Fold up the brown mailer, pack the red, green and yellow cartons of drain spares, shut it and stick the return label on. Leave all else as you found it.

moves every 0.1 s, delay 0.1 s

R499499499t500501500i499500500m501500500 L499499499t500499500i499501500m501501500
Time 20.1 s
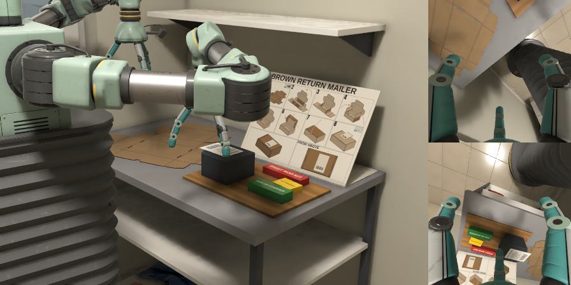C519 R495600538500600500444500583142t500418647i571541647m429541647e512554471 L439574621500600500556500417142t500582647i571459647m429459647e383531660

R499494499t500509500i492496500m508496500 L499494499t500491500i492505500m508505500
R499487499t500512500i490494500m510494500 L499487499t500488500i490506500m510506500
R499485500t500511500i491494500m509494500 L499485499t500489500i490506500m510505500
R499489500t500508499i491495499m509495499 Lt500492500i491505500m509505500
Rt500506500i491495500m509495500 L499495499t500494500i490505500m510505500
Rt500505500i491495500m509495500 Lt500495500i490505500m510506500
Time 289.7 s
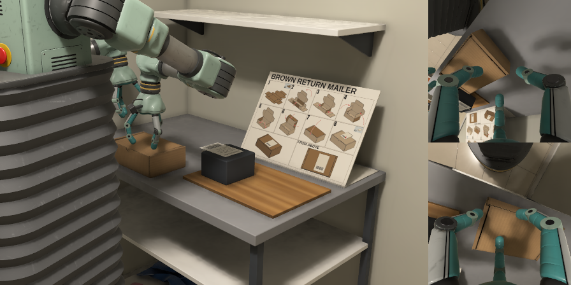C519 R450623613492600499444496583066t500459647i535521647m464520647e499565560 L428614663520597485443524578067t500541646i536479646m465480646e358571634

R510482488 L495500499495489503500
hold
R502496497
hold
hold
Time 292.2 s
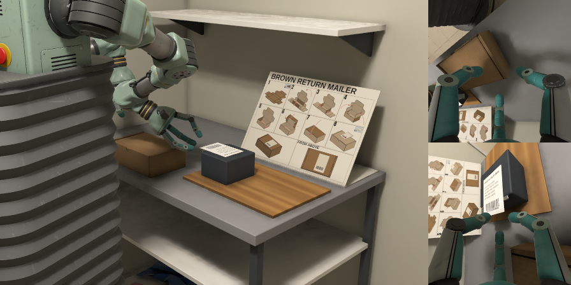C519 R484627619582556489445583507037t500473647i523513647m477513646e475557581 L427615663518597481432526569067t500541646i536479646m465480646e358570635

hold
hold
hold
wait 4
R505499497
R510501495
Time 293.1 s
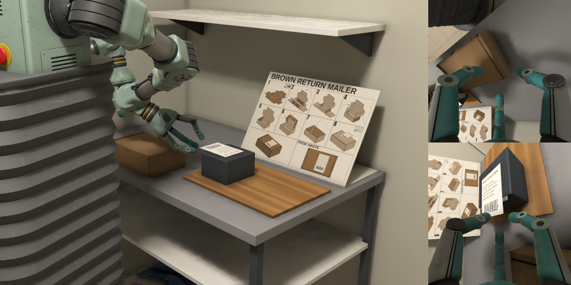C519 R485628619582556490445583507037t500473647i523513647m477513646e476558580 L427615663518596481432526569067t500541646i536479646m465480646e358570635

R513502494
R513503495
R509501496
hold
hold
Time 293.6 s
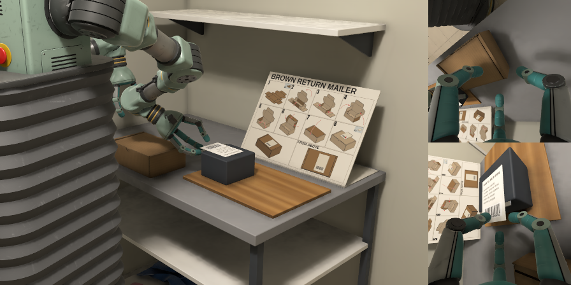C519 R490629618582556489445583507037t500473647i523513647m477513646e479559578 L427615663518597481432526569067t500541646i536479646m465480646e358570635

hold
R502499498t500504500i496498500m503498500
R504499498t500505500i495497500m504498500
R506499497t500505500
R506499497t500505500i495497500m504498500
R506499497t500505500i495497500m504498500
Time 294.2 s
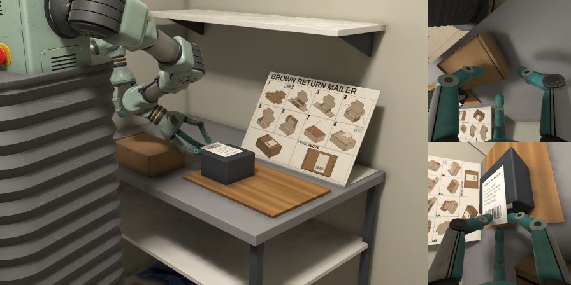C519 R491629618582556490445583507029t500478647i519511647m480512646e480559577 L427615663519596481432526569067t500541646i536479646m465480646e358570635

R505499498t500505500i495497500m504498500
R505498498t500505500i495497500m504498500
R504498498t500505500i495497500m504498500
Rt500505500i495497500m504498500
Rt500505500i495497500m504497500
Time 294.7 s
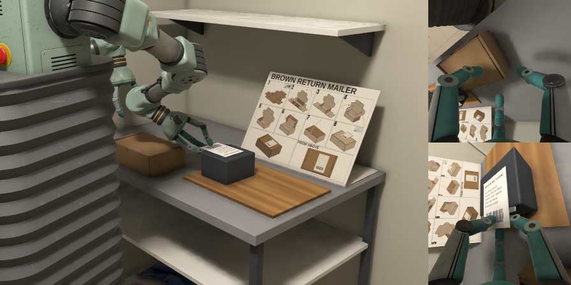C519 R494629618582556490445583507015t500485647i513507647m485509646e482559576 L427615663518596481432526569067t500541646i536479646m465480646e358570635

Rt500505500i495497500m504497500
Rt500505500i495497499m504497500
Rt500500499i495497500m502498500
Rt500507496i492495495m507495496
Rt500513492i485491489m514491490
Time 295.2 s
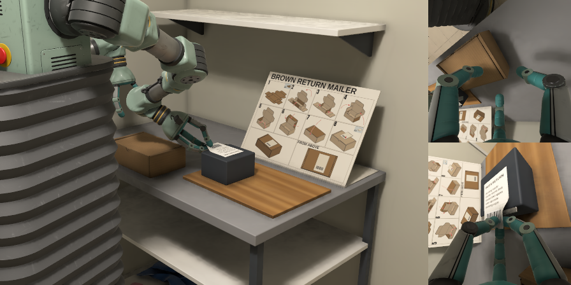C519 R494629618582556490445583507005t500490648i507504648m489507647e482559576 L427615663519597481432526569067t500541646i536479646m465480646e358570635

Rt500515492i484490487m516491489
Rt500513493i487492490m511493492
Rt500514492i486491489m513492491
Rt500515492i484489488m515491490
Rt500516491i483489487m515490489
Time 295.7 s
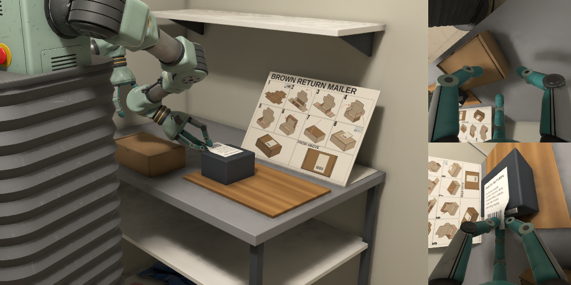C519 R494629617583555489445583507000t500491646i505503646m493505645e482559576 L427615663518597481432526569067t500541646i536479646m465480646e358570635

R499496498m515490489
R499490498t500515492i482489486
R500485497
R501481496
R501479496
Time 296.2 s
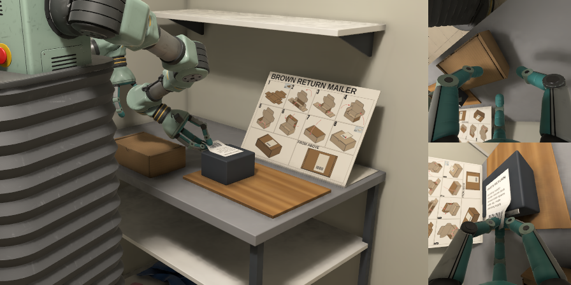C519 R494627617582556490445583507000t500492646i504504646m493504644e483557576 L427615663518597481432526569067t500541646i536479646m465480646e358570635

R501478496
R500477498
R499477500t500509495i489492492m509495494
R497477502
R494478505t500510495i488492492m510495494
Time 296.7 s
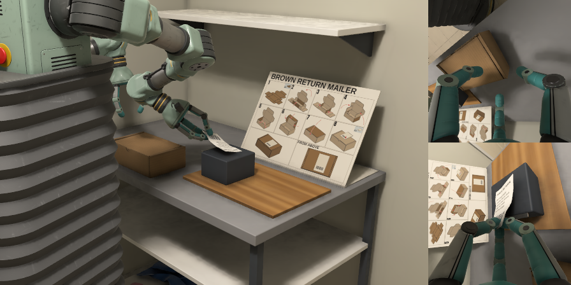C519 R494619617582556490445583507000t500492646i504503645m493504644e487550578 L427615663519597481432526569067t500541646i536479646m465480646e358570635

R490479508i488492491
R486480513t500511494i487492491m511494493
R483482516500499500500
R479484517500497500500i486491490e479490514
R478488512500492500500m512493493e485491510
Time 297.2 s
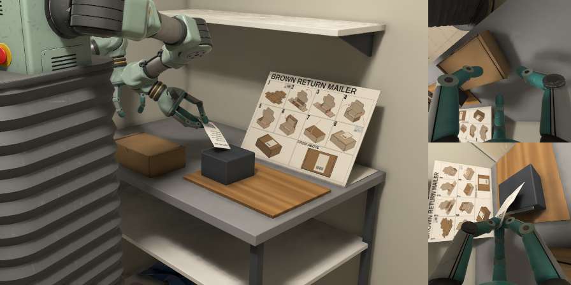C519 R490611621582556490445583507000t500492646i504503645m493504644e483543582 L427615663518597481432526569067t500541646i536479646m465480646e358570635

R477491505500486500500t500512493m512493492
R475494498500478500500i485491489
R472494495500473500500m513493492
R470494493501469500500t500513493i485490489
R468495493500467500500i484490488m513492491e513509491
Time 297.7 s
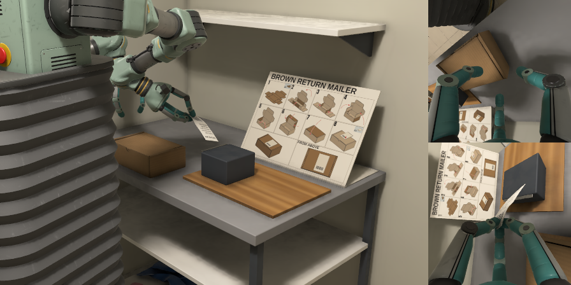C519 R480607625583556508445583494000t500492646i504503645m493504644e481539584 L427615663519596481432526569067t500541646i536479646m465480646e358570635

R467496493500466500500t500513492m514492491e515513489
R467498493500466500500t500514492m514492490
R468499495500466500500i483489487
R469502495500466500500m515492490
R469504496500466500500e518519482
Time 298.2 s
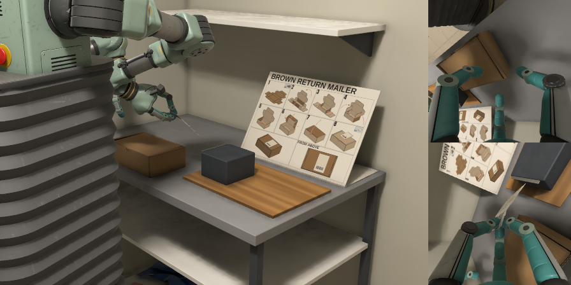C519 R466606624569556547454583468000t500492646i504503645m493504644e486543581 L427615663518596481432526569067t500541646i536479646m465480646e358570635

R469507495500466500500e516510486
R469508496501466500500e512497493
R469509497501466501500e509487498
R471508498500467501500e512489495
R474507498500470500500e515496490
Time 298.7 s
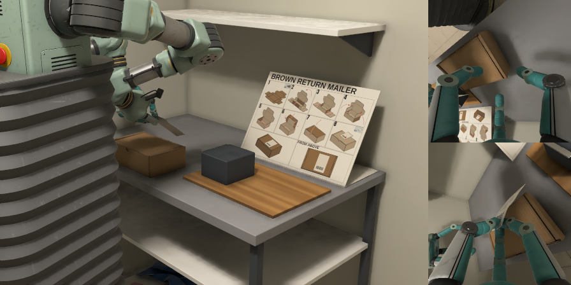C519 R452610623538556574475583450000t500492646i504503645m494504644e492546576 L427615663518597481432526569067t500541646i536479646m465480646e358570635

R479506498500475500500e516500488
R484504498500481500500e511500491
R489502499500487500500e508497495
hold
hold
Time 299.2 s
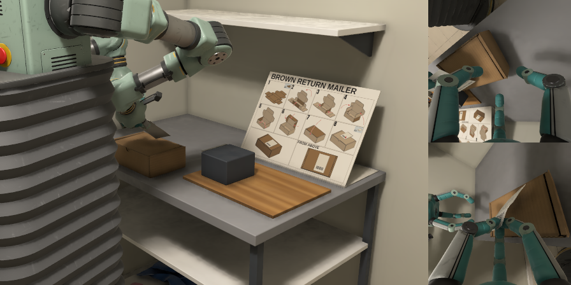C519 R443613623511556582493583444000t500492646i504503645m494504644e497545573 L427615663518597481432526569067t500541646i536479646m465480646e358570635

hold
hold
R500499507e501501499 L503496496t500496500i497502500m503502500
R499500515e501504498 L507493493499500499500t500495500i496502500m504502500
R498503517 L511491491i496502500
